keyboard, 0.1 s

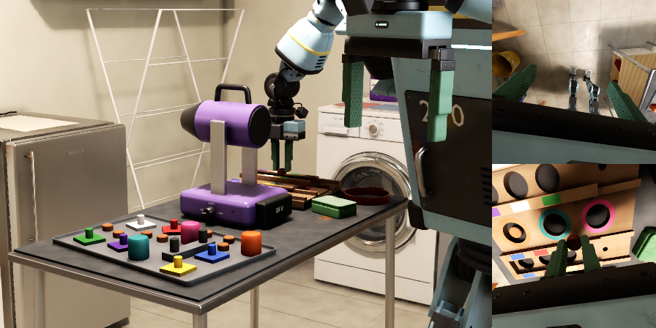R 94 401 1944, 1 100 -2, 88 -2 -47, 22. L 162 124 839, 0 100 0, -61 0 79, 110. Base. Camera 483, 0 20 98, 100 0 0

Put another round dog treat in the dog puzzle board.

R> a6 w8 e1 x6
